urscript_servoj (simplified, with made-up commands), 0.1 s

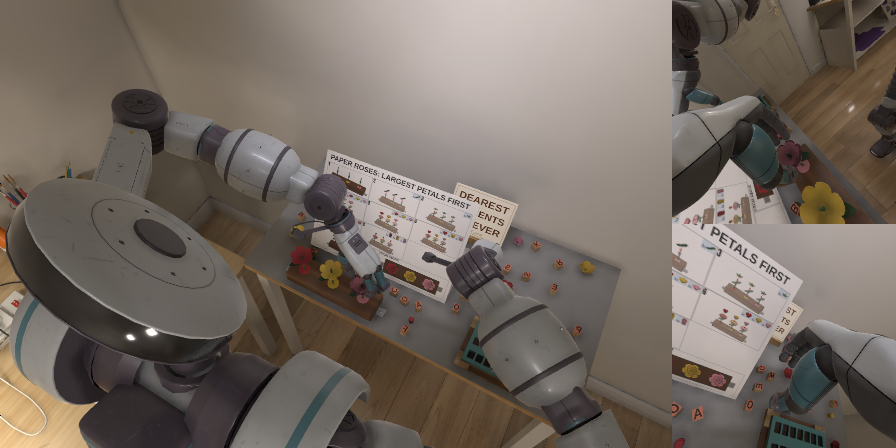R joints 56 65 -50 129 35 -78 65, 598 -284 153, 0 0 -100, 99 -12 0, 61, tips 21 17 154, 34 99 155, 9 99 155. L joints 105 39 -108 120 97 -40 -33, 475 -40 132, 0 -1 -100, 25 97 -1, 49, tips 22 -23 153, 34 -93 155, 9 -93 154. Torso joints 509. Base. Camera -5 -331 1200, 46 33 -82, 49 -87 -8
right: servoj([0.9728, 1.1374, -0.8684, 2.2475, 0.6173, -1.3546, 1.1288])
right: rq_move(124)
right: set_thumb([0.021, 0.017, 0.154])
right: set_index([0.034, 0.099, 0.155])
right: set_middle([0.009, 0.099, 0.155])
left: servoj([1.8406, 0.6728, -1.8884, 2.0874, 1.6970, -0.6991, -0.5710])
left: rq_move(149)
left: set_thumb([0.022, -0.023, 0.153])
left: set_index([0.034, -0.093, 0.155])
left: set_middle([0.009, -0.093, 0.154])
set_torso([0.509])
set_base([0.000, 0.000, 0.0000])

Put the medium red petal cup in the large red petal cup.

right: rq_move(125)
right: set_thumb([0.021, 0.018, 0.154])
right: set_index([0.034, 0.098, 0.155])
left: servoj([1.8439, 0.6740, -1.8853, 2.0899, 1.7001, -0.7024, -0.5694])
left: rq_move(148)
left: set_middle([0.009, -0.092, 0.154])
set_base([0.000, 0.000, 0.0001])
